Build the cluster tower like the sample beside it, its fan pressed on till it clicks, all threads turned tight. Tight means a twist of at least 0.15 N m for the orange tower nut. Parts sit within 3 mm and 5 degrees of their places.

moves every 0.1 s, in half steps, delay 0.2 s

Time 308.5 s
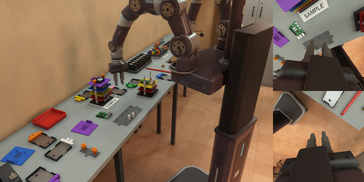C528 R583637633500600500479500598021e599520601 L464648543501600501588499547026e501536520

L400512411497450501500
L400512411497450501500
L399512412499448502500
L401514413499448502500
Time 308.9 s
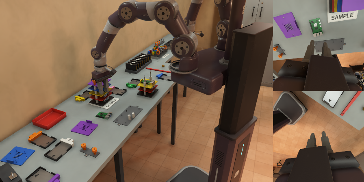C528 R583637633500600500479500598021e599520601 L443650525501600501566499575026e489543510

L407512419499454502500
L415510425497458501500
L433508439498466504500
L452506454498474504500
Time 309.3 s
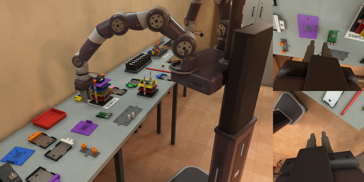C528 R582637633500600500479500598021e599520601 L424653508501600501538499593026e479554500

L473502474499484502500
L490500488
hold
hold
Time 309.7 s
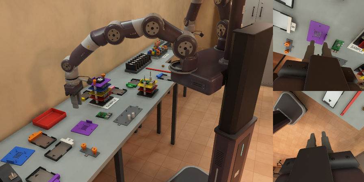C528 R582637632500600500479500598021e599520601 L417654502501600500526499597026e476560497

hold
hold
L504498502
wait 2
L504496500
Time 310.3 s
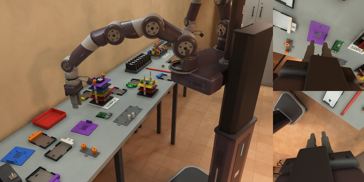C528 R582637632500600500479500598021e599520601 L417654502500600500526500597026e476560497

hold
hold
B500501500
B500507500
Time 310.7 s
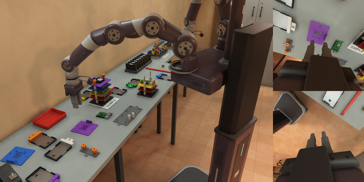C528 R583637633500600500479500598021e599520601 L417654502500600500526500597026e476560497

B499517500
L499500497 B499528500
B498538500
B498546501
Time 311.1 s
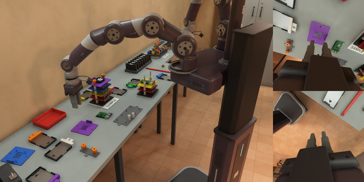C528 R580638630500600499479501598021e594520596 L415653500500600500526500597026e472560493

B497553501
B497560501
B497564500
B497567500
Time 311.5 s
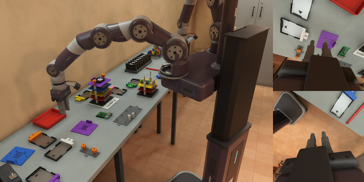C528 R565637616500600500479500598021e579520581 L400654485500600500526500597026e456560477

B497569501
B497568501
B497566501
B497562500
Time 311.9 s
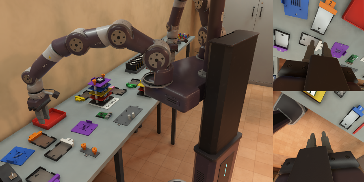C528 R545637596500600500479500598021e559520561 L380654465500600500525500597026e436560457

B497558501
B498552501
B498544501
B498535500
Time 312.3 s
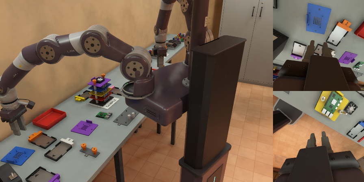C528 R526637577500600500479500598021e541520544 L362654446500600500525500597026e419560440

B499525500
B500514500
hold
hold
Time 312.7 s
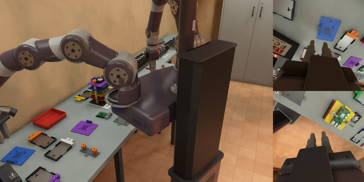C528 R517637568500600500479500598021e533520537 L352654437501600501525499597026e411559432

hold
hold
hold
hold
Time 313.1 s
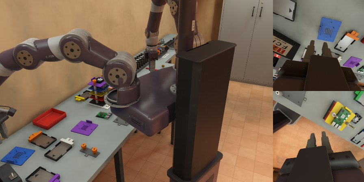C528 R517638569500600500479500598021e533520536 L353653437500600500525500597026e411560432

hold
hold
hold
L502516501500500500488
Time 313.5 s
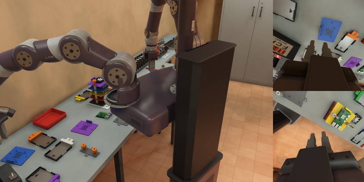C528 R516637568500600500478500598021e533520536 L352654437500600500525500597026e411560432

Re500500500 L499538502500502500500e489526503
L499558502
L499568502499502502500
L502574501
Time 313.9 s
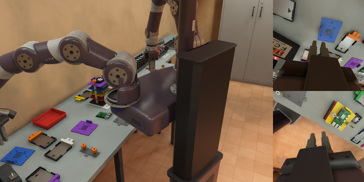C528 R517637568500600500479500598021e533520536 L352659437501600500526500597014e409565432

L502572501
L503556499
L503536499
L503516499
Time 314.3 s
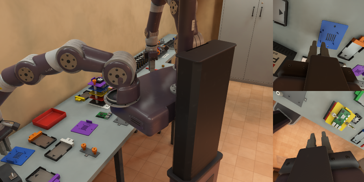C528 R517637568500600500479500598021e533520536 L352674437501600500526500596014e408578433

hold
L502498501
hold
L503498499
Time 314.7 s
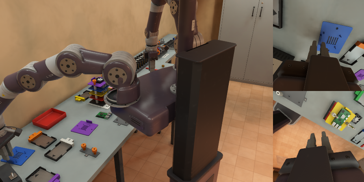C528 R517637568500600500479500598021e533520536 L352678438500600500526500596014e408580433

hold
hold
hold
L504496497
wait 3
L504518505
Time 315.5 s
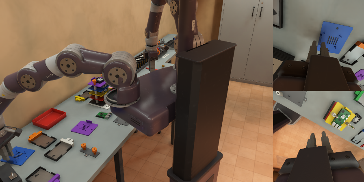C528 R517637568500600500479500598021e533520536 L352678437500600500526500596014e408580432

L505538507
L504542505
L502530501
L503516499
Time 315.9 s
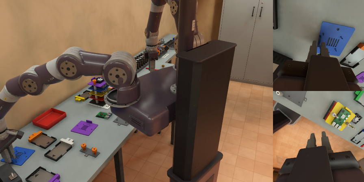C528 R517637568500600500479500598021e533520536 L352684438500600500526500596014e408586433

hold
hold
hold
L502498501500500500486
hold
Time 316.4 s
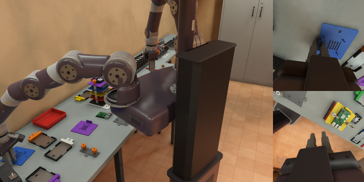C528 R517637568500600500479500598021e533520536 L352686438500600500526500596014e409589433

L503498499
hold
L503492499
L503468499
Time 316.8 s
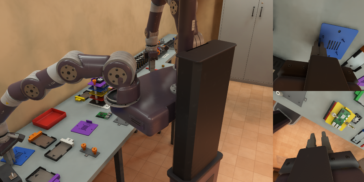C528 R517637568500600500479500598021e533520536 L352687438500600500526500596004e409589433

L505436503500502500500
L518410517500510500500
L536402535500520500500
L557420558501534498500
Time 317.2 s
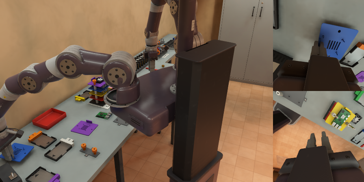C528 R517637568500600500479500598021e533520536 L353676439499600500529500596004e409576434

L574444578501544498500
L584460588501550498500
L586462589499552497500
L586462589499552497500
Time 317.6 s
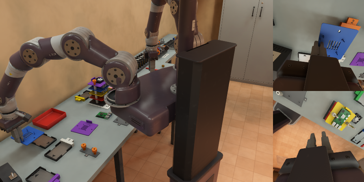C528 R517637568500600500479500598021e533520536 L366663454499600500555501584004e415557443

L584462588501550498500
L584464588501550498500
L584464588501552498500
L584464588501552498500
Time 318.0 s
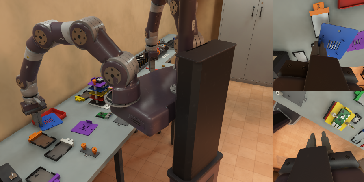C528 R517637568500600500479500598021e533520536 L383656473499600499581501559004e424546454

L584464588501552498500
L586464589501552498500
L586464589501550498500
L583464590501550498500
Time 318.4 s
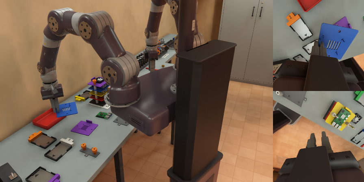C528 R517637568500600500479500598021e533520536 L400649492499600499597501525004e436538464

L583464590501552498500
L582464589501552498500
L583466587501550498500
L577468582501546498500
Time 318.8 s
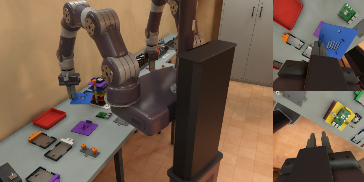C528 R517637568500600500479500598021e533520536 L416642511499600500599501489004e447534473

L570470573501542498500
L556476557501534498500
L539482541501524498500
L521490520501514498500
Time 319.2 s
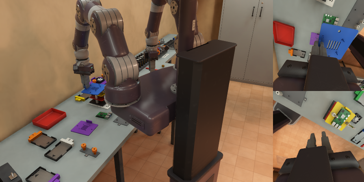C528 R517637568500600500479500598021e533520536 L430636526499600500592501461004e456533480

hold
L501498498
hold
hold
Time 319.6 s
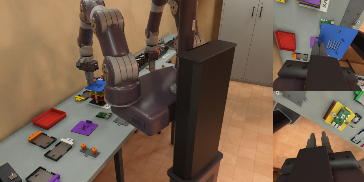C528 R517637568500600500479500598021e533520536 L433635529500600500589500455004e457534481

hold
L499498497
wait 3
B500498500
B501492500
L501498498 B502482500
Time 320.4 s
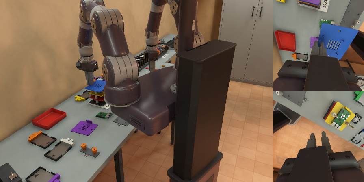C528 R517637568500600500479500598021e533520536 L432635529500600500589500455004e457534481

B502472500
B503463499
B504455499
B505448499
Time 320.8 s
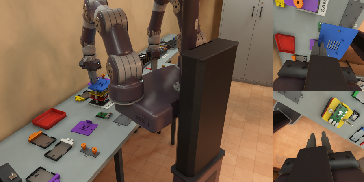C528 R524637575500600500479500598021e540520544 L439635536500600500589500455004e464534489

B505442499
B505437499
B506434499
B506430499
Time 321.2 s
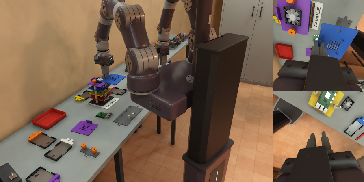C528 R540637593500600500479500598021e556520561 L455635554500600500589500455004e480534506

L503498499 B506430499
B506430499
B506432499
B506436499
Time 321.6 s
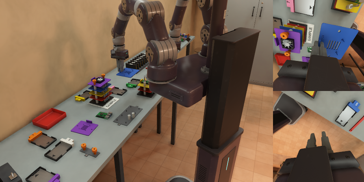C528 R561637615500600500479500598021e577520583 L476635576500600500589500455004e500534528

B505440499
B505446499
B504452499
B504460499
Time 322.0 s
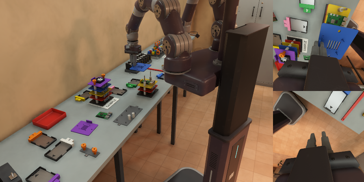C528 R579638634500600500479500598021e594520601 L494635595499600500589500454004e517534547

B503468499
B502478499
B501488500
hold
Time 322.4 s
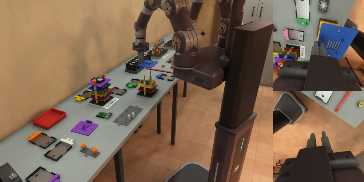C528 R589638644500600499480500598021e604520611 L504635606499600500589500454004e527534557

hold
hold
hold
hold
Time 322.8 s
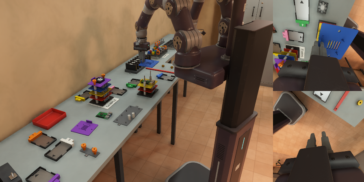C528 R588637644500600500480500598021e605520612 L503635606500600500589500454004e527534558

hold
hold
hold
hold
